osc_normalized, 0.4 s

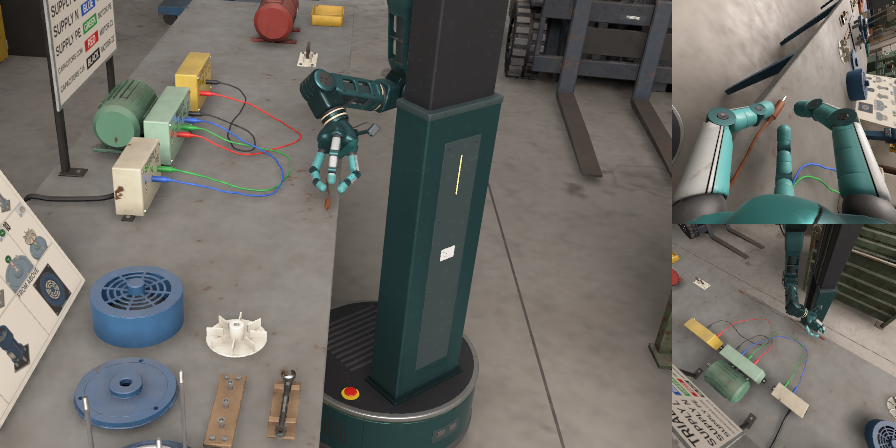R -73 291 43, -61 58 -54, 40 81 42, 28, tips 0 -22 152, 19 11 152, -19 11 152. Base. Camera -1280 1260 815, 67 -55 -49, -61 -79 5

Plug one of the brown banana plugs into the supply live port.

[-0.052, 0.090, -0.125, 0.012, 0.015, 0.071, 0.62, 0.000, 0.000, 0.000, 0.000, 0.000, 0.000, 0.000, 0.000, 0.000, 0.000, 0.000, 0.000]
